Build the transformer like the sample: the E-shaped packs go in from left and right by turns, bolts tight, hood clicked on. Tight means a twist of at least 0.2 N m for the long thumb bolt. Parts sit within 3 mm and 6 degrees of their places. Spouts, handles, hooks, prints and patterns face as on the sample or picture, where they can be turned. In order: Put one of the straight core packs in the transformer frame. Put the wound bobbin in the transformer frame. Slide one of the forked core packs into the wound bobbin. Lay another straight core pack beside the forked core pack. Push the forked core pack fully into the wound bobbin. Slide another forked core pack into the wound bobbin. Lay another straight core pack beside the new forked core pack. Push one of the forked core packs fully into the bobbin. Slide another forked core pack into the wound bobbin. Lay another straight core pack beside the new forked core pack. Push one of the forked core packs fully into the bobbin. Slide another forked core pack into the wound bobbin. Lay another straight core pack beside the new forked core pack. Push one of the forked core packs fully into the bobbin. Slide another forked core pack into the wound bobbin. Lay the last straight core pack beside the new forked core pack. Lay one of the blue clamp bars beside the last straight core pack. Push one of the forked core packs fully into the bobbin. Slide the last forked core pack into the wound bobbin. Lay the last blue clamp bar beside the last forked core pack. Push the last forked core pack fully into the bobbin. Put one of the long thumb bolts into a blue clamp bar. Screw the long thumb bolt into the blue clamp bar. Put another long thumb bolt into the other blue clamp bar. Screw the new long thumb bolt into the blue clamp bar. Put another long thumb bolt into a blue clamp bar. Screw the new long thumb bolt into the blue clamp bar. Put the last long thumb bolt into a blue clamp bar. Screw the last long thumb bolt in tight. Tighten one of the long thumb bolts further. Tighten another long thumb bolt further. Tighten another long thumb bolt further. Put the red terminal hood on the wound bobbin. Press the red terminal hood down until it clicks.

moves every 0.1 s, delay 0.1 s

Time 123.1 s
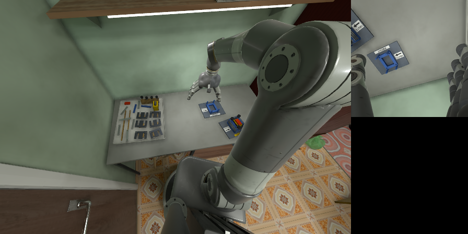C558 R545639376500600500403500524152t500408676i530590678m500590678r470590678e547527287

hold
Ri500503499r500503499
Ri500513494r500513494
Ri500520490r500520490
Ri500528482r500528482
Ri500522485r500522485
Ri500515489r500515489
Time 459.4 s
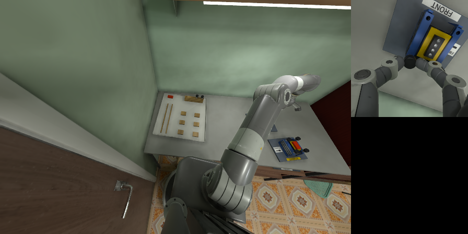C558 R681683378500600500404500471018t500479677i530626655m500521676r470626655e597592332

hold
Rt500490500m500500499
Rt500481499m500512500
Rt500483498m500510499
R500500500t500484498m500512499
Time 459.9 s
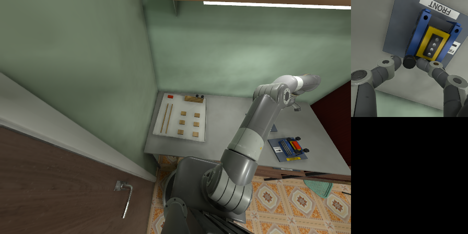C558 R681683378500600500404500472033t500469676i530626655m500525676r470626655e596592332

Rt500498500m500503501
Rt500505501m500499502
Rt500508501
Rm500497501
Rt500504500
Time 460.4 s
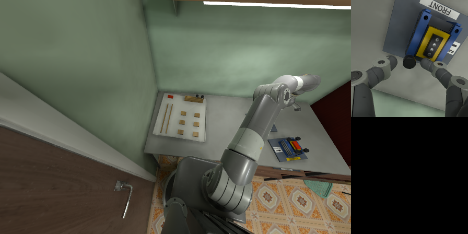C558 R681683378500600500404500472040t500466676i530626655m500530677r470626655e596592332

hold
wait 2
R500499500500478500500
R500498500500455500500
R500497499500449500500
R500498500500449500500
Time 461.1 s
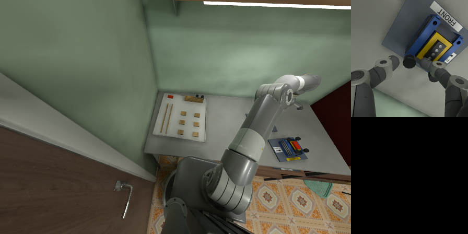C558 R681682378500600500419500441037t500469676i530626655m500529678r470626655e598590331

R500500500500449500500
R500500500500449500500
R500499500500449500500
R499500500500449500500
R500500500500449500500
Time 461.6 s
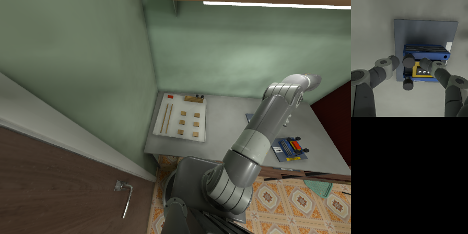C558 R681682378500600500505500400037t500469676i530626655m500529678r470626655e601586327

R500500500500449500500
R500499500500449500500
R499500500500449501500
R500500500500449501500
R500500500500449500500
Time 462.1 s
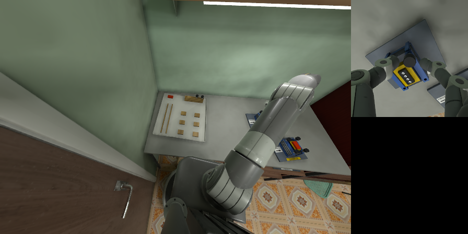C558 R681682378500600500587500451037t500469676i530626655m500529678r470626655e605584322

R500500499500449500500
R500500499500449500500
R501499500500450500500
R499499500500450500500
R499500500500449500500
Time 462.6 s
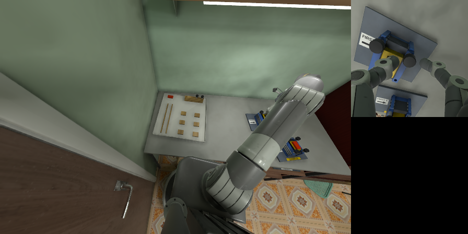C558 R681682378500600500589500546037t500469676i530626655m500529678r470626655e609583318

R500500500500449500500
R501500500500449500500
R500500500500449501500
R500500499500449500500
R500500500500449500500
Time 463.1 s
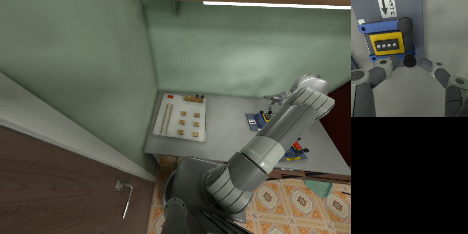C558 R681682378500600500510500600037t500469676i530626655m500529678r470626655e612583314

R500500500500450500500
R500500500500451500500
R500500500500451500500
R499500500500451500500
R500500500500452500500
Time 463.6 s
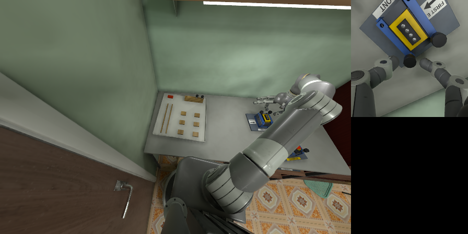C558 R681682378500600500422500563037t500469676i530626655m500529678r470626655e616583311

R500501500500451500500e508505493
R500502500500454500500
R500502500500471500500
R500500500500490500500
hold
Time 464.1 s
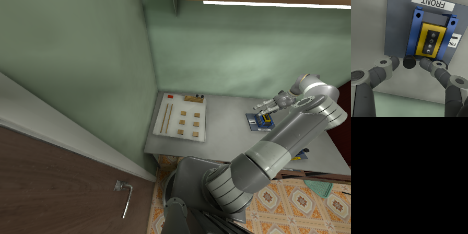C558 R681682378500600500401500486037t500469676i530626655m500529678r470626655e618584307

R500500500
Rt500508500m500492500
Rt500510500m500481494
Rm500480493
Rm500481492
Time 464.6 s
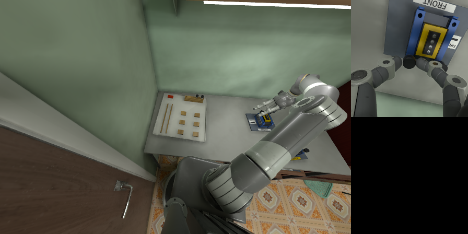C558 R681683378500600500401500485021t500475676i530626655m500520676r470626655e619584307

Rt500506499m500481491
Rt500509499
Rt500512498m500482492
Rt500515496
Rt500517495
Rt500518493
hold
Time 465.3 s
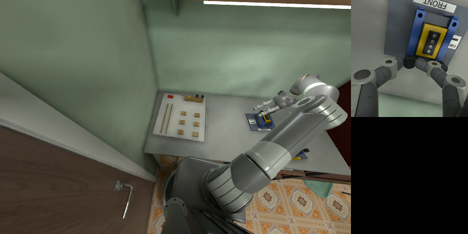C558 R681683378500600500401500485018t500478677i530626655m500520676r470626655e618584307

hold
hold
R499499499500521500500
R499500499500542500500
R499500500500549500500
R499499500500550500500
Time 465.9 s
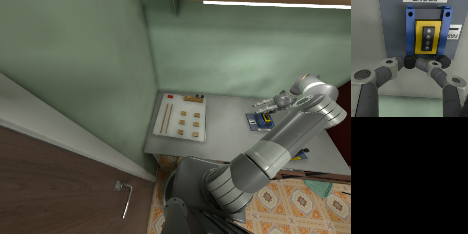C558 R681683378500600500401500517018t500479677i530626655m500520676r470626655e618584308

R499500500500550500500
R500500500500549500500
R500500500500549500500
R500500500500550500500
R500499500500551500500
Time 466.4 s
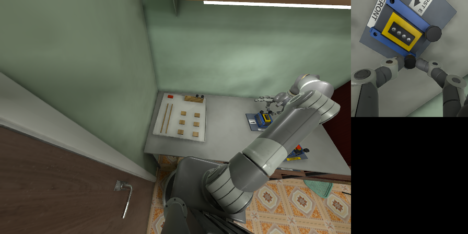C558 R681683378500600500458500591018t500479677i530626655m500521676r470626655e614583312

R500499500500551500500
R500500500500551500500
R500500500500551500500
R500499500500551500500
R500499499500551500500
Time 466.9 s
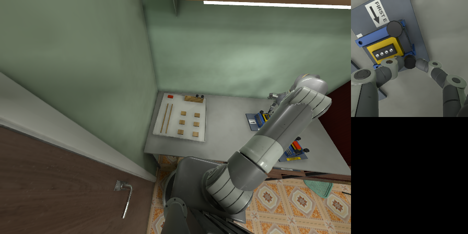C558 R681683378500600500553500585018t500479677i530626655m500520676r470626655e611583316

R501499499500551499500
R501499499500551499500
R501499499500551500500
R501499499500551500500
R501499499499551500500e496502504
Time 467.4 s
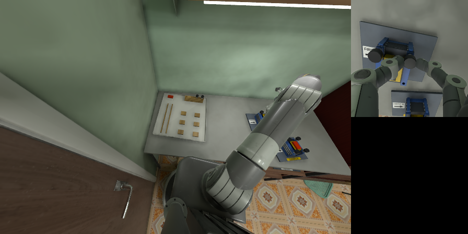C558 R681683378500600500600500501018t500479677i530626655m500520676r470626655e607584320

R500499499499551500500
R500500498500551500500
R500499498500551499500
R500499498500551500500
R500499498500551500500
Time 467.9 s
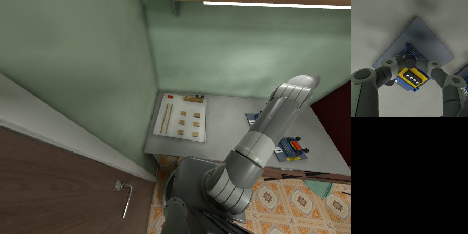C558 R681683378500600500555500417018t500479677i530626655m500520676r470626655e604585323

R500499498499551500500
R500499498499551500500t500501499
R500499498500551500500t500501498
R499499498500551500500t500502497
R500499500499551500500t500506496
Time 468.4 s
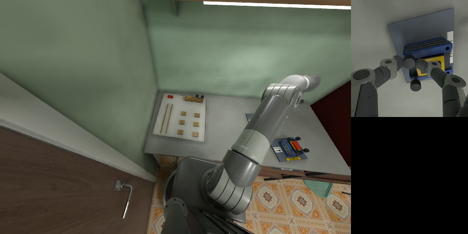C558 R681683378500600500460500408019t500476677i530626655m500518675r470626655e600588328

R501499501499551500500t500511495
R501499501500548499500t500515495
R502498500500531499500
R501498500500511500500
Rt500505501
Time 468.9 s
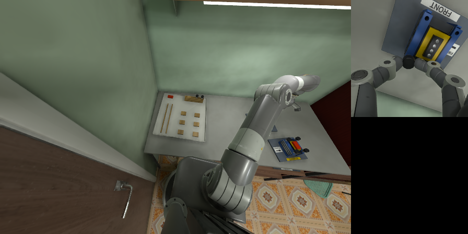C558 R681683378500600500404500471019t500476675i530626655m500518675r470626655e597591331

Rt500507501
Rt500498500m500503499
Rt500493499m500511499
Rt500489496m500509497
Rt500490496m500510498
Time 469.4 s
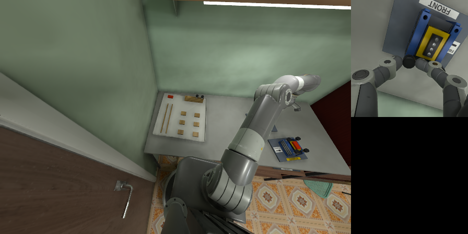C558 R681683378500600500404500473024t500475677i530626655m500522675r470626655e597591332

Rt500496499m500505502
R500501500t500501501m500501504
Rm500498503
Rm500498502
hold
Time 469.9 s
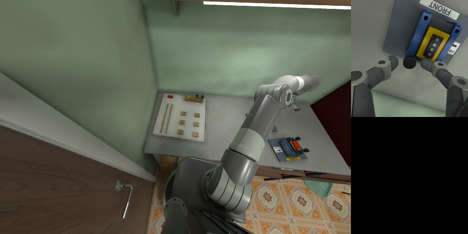C558 R681683378500600500404500472039t500468675i530626655m500530677r470626655e597591331

hold
hold
R500498500500478500500
R500497500500456500500
R500497499500449500500
R500499499500449500500
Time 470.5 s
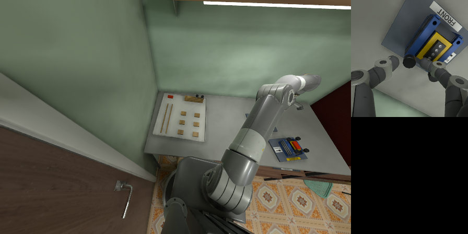C558 R681682378500600500419500442037t500469675i530626655m500529678r470626655e598590330

R500500500500449500500
R500500500500449500500
R500499500500449500500
R500500500500449500500
R500500500500449501500
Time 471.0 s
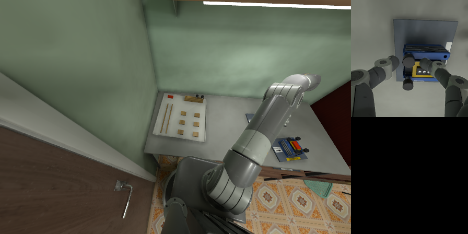C558 R681682378500600499505499400037t500469675i530626655m500529678r470626655e602586326

R500500500500449501500
R500499500501449500500
R499499500501449500500
R499500500500449500500
R500500500500449500500
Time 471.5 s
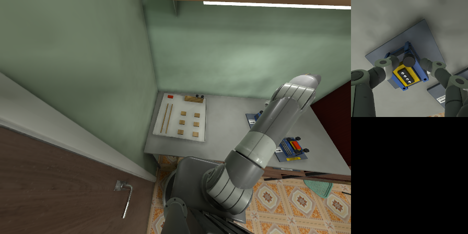C558 R681682378500600500587500450037t500469675i530626655m500529678r470626655e606584322

R500500500500449500500
R500499500500449500500
R500500500500449501500
R501500500500450500500
R500500499500449500500
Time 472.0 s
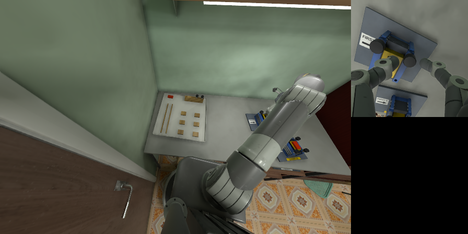C558 R681682378500600500589500546037t500469675i530626655m500529678r470626655e609583318

R499499499500449500500
R500500500500449500500
R501500500500449500500
R500500500500450500500
R499500500500449500500
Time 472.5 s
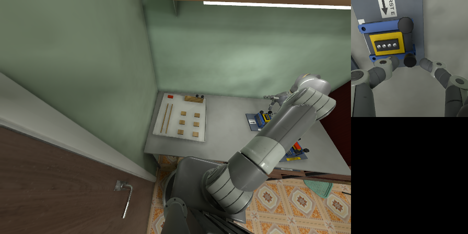C558 R681682378500600500510500600037t500469675i530626655m500529678r470626655e613582314

R499500500500449500500
R500500500499451500500
R500500500499452500500
R500500500500451501500
R500500500500451501500
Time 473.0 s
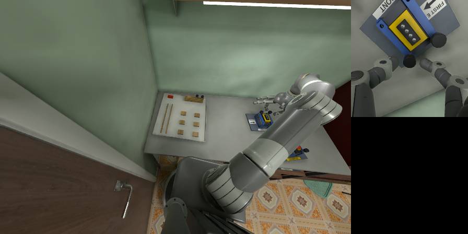C558 R681682378500600500423501564037t500469675i530626655m500529678r470626655e616583310

R500501500500451500500
R500503500500454500500
R500502500500471500500
R500501500500490500500
hold
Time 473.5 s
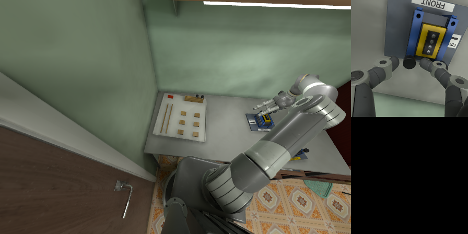C558 R681683378500600500401500486037t500469675i530626655m500529678r470626655e618585308

hold
Rt500506500m500492500
Rt500510500m500481494
Rm500480493
Rm500481492
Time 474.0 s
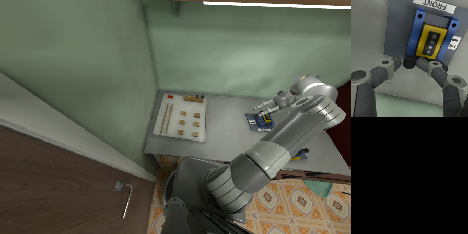C558 R681683378500600500401500485022t500475676i530626655m500520676r470626655e618585308

Rt500507500m500481491
Rt500510500
Rt500513499
Rt500516497
Rt500518495
Rt500518493
hold
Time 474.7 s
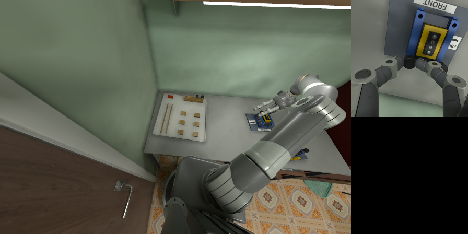C558 R681683378501600500401500485019t500478678i530626655m500520676r470626655e618584308

hold
R498500500500521501500
R498499500500542501500
R498499500500549500500
R499499501500550500500
